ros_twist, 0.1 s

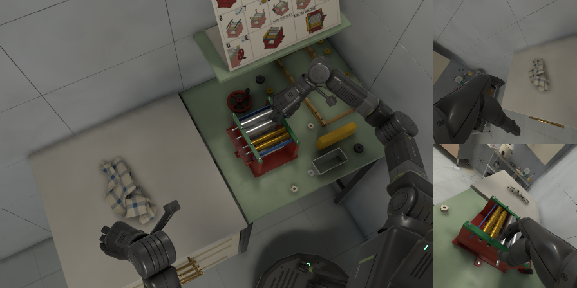R 427 -458 142, 3 4 -100, 58 81 5, 24, tips 15 28 124, 23 65 125, 6 69 125, -10 40 66, -21 39 58. L 596 152 387, 0 0 -100, -100 0 0, 96, tips 15 12 123, 21 -106 124, 4 -106 125, -13 -107 122, -28 -104 102. Base. Camera 310 200 1329, 22 -36 -91, -89 -45 -3

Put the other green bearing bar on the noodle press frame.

right_twist: {linear: {x: 0.000, y: 0.000, z: 0.000}, angular: {x: 0.00, y: 0.00, z: 0.00}}
right_gripper: {position: 0.024}
right_thumb: {thumb_x: 0.000, thumb_y: 0.000, thumb_z: 0.000}
right_index: {index_x: 0.000, index_y: 0.000, index_z: 0.000}
right_middle: {middle_x: 0.000, middle_y: 0.000, middle_z: 0.000}
right_ring: {ring_x: 0.000, ring_y: 0.000, ring_z: 0.000}
right_little: {little_x: 0.000, little_y: 0.000, little_z: 0.000}
left_twist: {linear: {x: 0.000, y: 0.000, z: 0.000}, angular: {x: 0.00, y: 0.00, z: 0.00}}
left_gripper: {position: 0.096}
left_thumb: {thumb_x: 0.000, thumb_y: 0.000, thumb_z: 0.000}
left_index: {index_x: 0.000, index_y: 0.000, index_z: 0.000}
left_middle: {middle_x: 0.000, middle_y: 0.000, middle_z: 0.000}
left_ring: {ring_x: 0.000, ring_y: 0.000, ring_z: 0.000}
left_little: {little_x: 0.000, little_y: 0.000, little_z: 0.000}
cmd_vel: {linear: {x: 0.000, y: 0.000}, angular: {z: 0.00}}
